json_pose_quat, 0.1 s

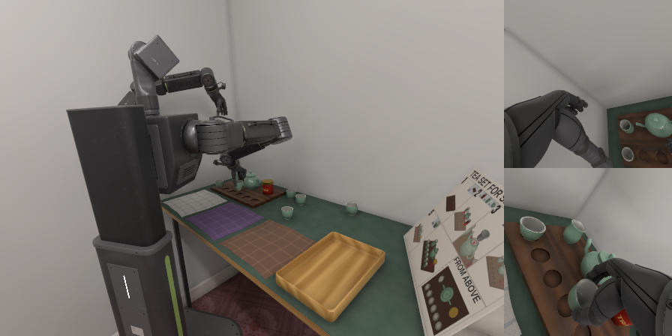R 502 -105 81, 0 -1 -100, 99 -15 0, 41, tips 12 11 104, 20 64 105, 5 64 105, -8 35 47, -18 35 42. L 568 -17 440, 0 0 -100, -100 0 0, 81, tips 13 10 103, 18 -89 104, 3 -90 105, -11 -90 102, -24 -88 86. Base. Camera -581 -550 483, 91 31 -27, 30 -95 -6
{"right": {"position": [0.502, -0.105, 0.081], "rotation": [0.002, 0.759, 0.651, -0.002], "gripper": 0.041, "thumb": [0.012, 0.011, 0.104], "index": [0.020, 0.064, 0.105], "middle": [0.005, 0.064, 0.105], "ring": [-0.008, 0.035, 0.047], "little": [-0.018, 0.035, 0.042]}, "left": {"position": [0.568, -0.017, 0.440], "rotation": [0.000, -0.707, 0.707, 0.001], "gripper": 0.081, "thumb": [0.013, 0.010, 0.103], "index": [0.018, -0.089, 0.104], "middle": [0.003, -0.090, 0.105], "ring": [-0.011, -0.090, 0.102], "little": [-0.024, -0.088, 0.086]}, "base": [0.000, 0.000, 0.000]}

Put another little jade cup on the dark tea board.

{"right": {"position": [0.531, -0.054, 0.080], "rotation": [0.000, 0.748, 0.664, 0.001], "gripper": 0.026, "thumb": [0.013, 0.022, 0.103], "index": [0.019, 0.058, 0.105], "middle": [0.005, 0.059, 0.104]}, "left": {"position": [0.568, -0.017, 0.439], "rotation": [-0.001, -0.707, 0.707, 0.001]}}
